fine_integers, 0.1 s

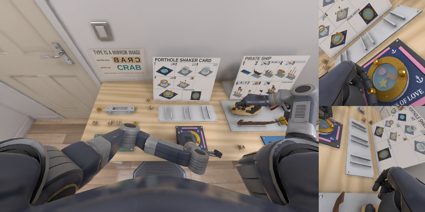R 415 -498 111, 0 0 -100, 49 87 0, 16, tips 17 25 107, 17 69 108, 7 44 74, -10 40 66, -22 39 59. L 250 -157 22, 0 0 -100, -100 0 0, 3, tips 17 -34 106, 18 -58 108, 6 -45 62, -10 -43 56, -22 -42 51. Base. Head 0 58. Camera 101 -3 666, 53 0 -85, 0 -100 0
41465,-49766,11083,7956,30365,7,1628,1701,2482,10676,1699,6850,10818,654,4369,7420,-982,3973,6557,-2165,3924,5941,25049,-15681,2158,-22228,22132,19,255,1746,-3395,10602,1839,-5760,10757,634,-4539,6239,-978,-4275,5586,-2195,-4184,5072,0,0,0,-17,10128

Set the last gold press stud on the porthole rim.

41457,-49775,11078,7954,30356,8,1657,1704,2438,10726,1703,6835,10812,653,4370,7430,-983,3969,6522,-2109,3995,5907,25011,-15664,1959,-22223,22132,17,0,1775,-3942,10380,1895,-5210,10490,637,-4462,6290,-988,-4297,5579,-2160,-4186,5063,-1,5,0,-23,10127
